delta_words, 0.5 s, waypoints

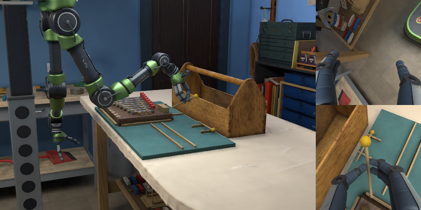R 146 418 1861, 40 87 -28, -59 1 -81, 3, tips 0 -11 145, 12 10 146, -12 10 146. L -573 864 2321, 49 84 22, -52 49 -70, 126, tips 0 75 145, 12 -74 147, -12 -74 147. Base. Camera 1528, 0 23 97, 100 0 0

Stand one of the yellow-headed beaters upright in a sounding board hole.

R left 73 up 44 away 94 tipnear 11 ccw 37 tipright 34 close 3t500507497i500493497m500494498 L right 0 B500500500
